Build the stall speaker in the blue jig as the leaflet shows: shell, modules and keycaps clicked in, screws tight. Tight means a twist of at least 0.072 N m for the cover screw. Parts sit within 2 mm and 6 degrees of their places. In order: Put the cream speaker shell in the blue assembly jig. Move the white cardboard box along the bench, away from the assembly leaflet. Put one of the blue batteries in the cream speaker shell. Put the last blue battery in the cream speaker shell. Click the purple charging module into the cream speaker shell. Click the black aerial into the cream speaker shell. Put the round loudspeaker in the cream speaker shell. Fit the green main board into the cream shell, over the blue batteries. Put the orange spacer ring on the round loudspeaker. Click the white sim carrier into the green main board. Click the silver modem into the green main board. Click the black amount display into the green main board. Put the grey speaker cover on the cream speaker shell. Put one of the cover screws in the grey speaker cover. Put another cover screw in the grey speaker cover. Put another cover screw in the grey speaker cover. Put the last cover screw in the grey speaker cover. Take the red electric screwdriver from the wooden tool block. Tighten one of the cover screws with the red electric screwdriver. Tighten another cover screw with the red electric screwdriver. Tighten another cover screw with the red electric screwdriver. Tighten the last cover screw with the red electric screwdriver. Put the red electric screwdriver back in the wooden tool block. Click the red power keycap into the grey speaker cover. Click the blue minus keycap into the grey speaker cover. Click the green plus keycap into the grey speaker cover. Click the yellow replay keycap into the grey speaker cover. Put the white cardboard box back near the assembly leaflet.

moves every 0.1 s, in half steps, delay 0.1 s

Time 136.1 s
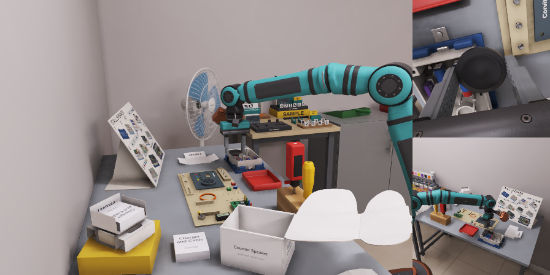C515 R530609597500600499402500480056

R543500657
R535500631
R528500601
R519498560
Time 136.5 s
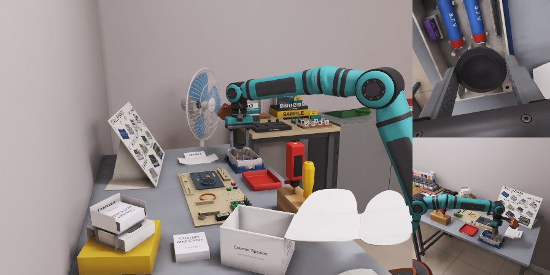C515 R536610623500600500402500480056

hold
hold
hold
R502498500
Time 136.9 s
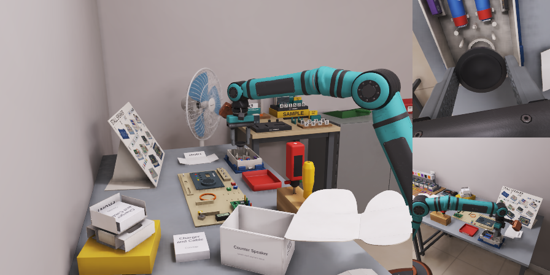C515 R537610627500600500402500480056

hold
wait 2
R502514498
R502532498
R502546498
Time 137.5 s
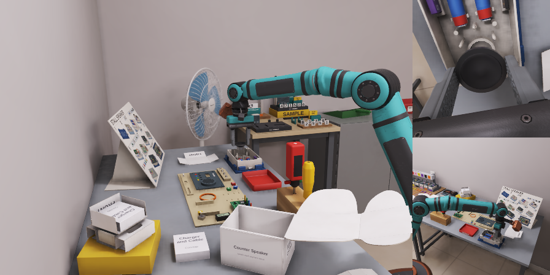C515 R537611627500600500402500480056

R502546498
R504540498
R502530498
R502518498
